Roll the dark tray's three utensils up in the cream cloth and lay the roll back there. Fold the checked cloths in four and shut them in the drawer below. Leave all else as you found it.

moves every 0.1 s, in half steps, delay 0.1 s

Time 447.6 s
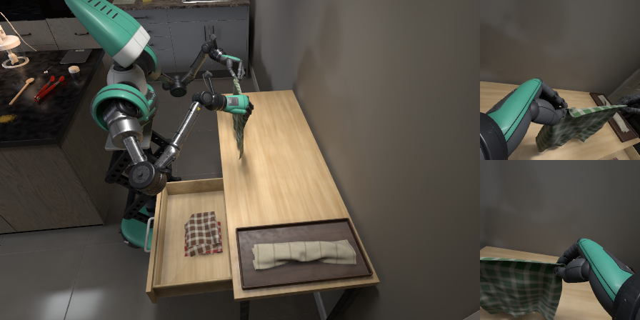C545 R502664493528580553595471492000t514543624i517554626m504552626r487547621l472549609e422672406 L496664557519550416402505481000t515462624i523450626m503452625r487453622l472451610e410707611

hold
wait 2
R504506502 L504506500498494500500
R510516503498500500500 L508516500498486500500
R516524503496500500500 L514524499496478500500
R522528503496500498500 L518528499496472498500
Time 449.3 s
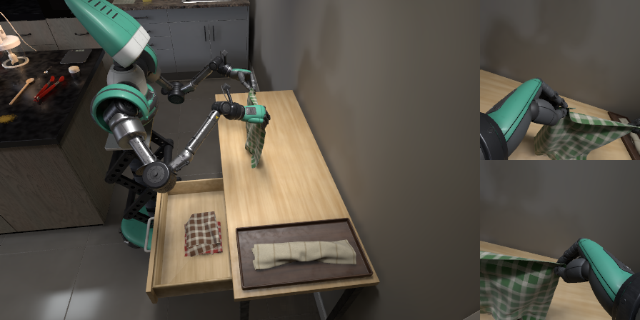C545 R521677491532584543594467495000t514543624i517554626m504552626r487547621l472549609e429679413 L514678554542547422411504455000t515462624i523450626m503452625r487453622l472451610e410712601

R536524498494502496500 L538524496504504500500
R534526498492502496500 L536524496504506500500
R534528498492502496500 L536528498504506500500
R534526498492500496500 L534528498506506500500
R534528498492500496500 L534530498506506498500
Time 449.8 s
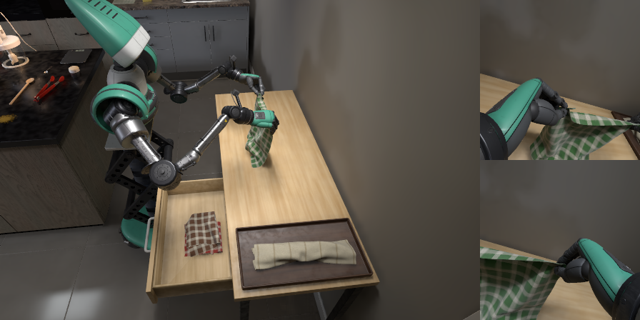C545 R531684491535586536593464496000t514543624i517554626m504552626r487547621l472549609e433681418 L524684553539549422409505458000t515462624i523450626m503452625r487453622l472451610e414710600

R532530500492500496500 L534528498506506498500
R530530500494502496500 L534530498504506500500
R530532500494502496500 L532528498504506500500
R530532502492500496500 L530530500506506500500
R530532502492500498500 L530530500506506500500
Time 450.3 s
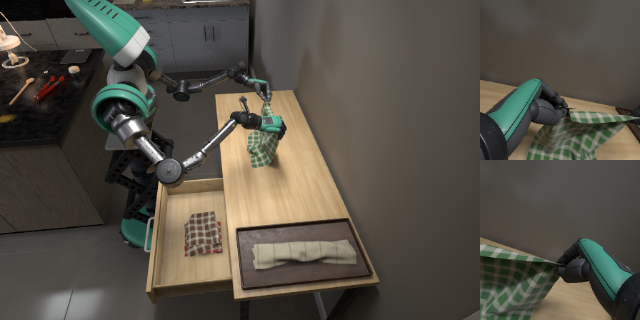C545 R539692490537587531592461498000t514543624i517554626m504552626r487547621l472549609e436683422 L533692553534552422407507464000t515462624i523450626m503452625r487453622l472451610e418707599

R530530502494500498500 L532532500506508500500
R530530500494502498500 L532532500506508500500
R528534503494500498500 L530532500506508500500
R528534503492500496500 L528532501506508500500
R528534503492500496500 L528534503506508500500
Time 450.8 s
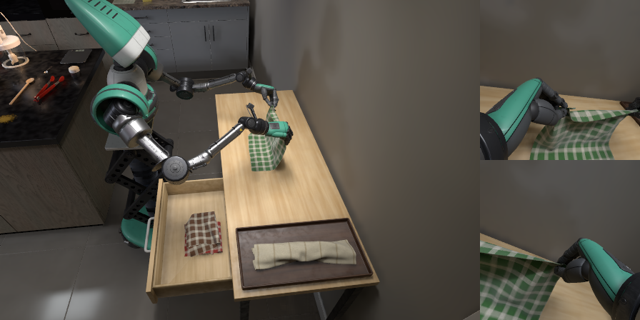C545 R547700491539589525592460501000t514543624i517554626m504552626r487547621l472549609e439686428 L541701553529557423405509471000t515462624i523450626m503452625r487453622l472451610e424703598

R526532503494500498500 L526534503506508500500
R520528503496500498500 L522526501506506500500
R514520503496502498500 L516518501504504500500
hold
L500502502
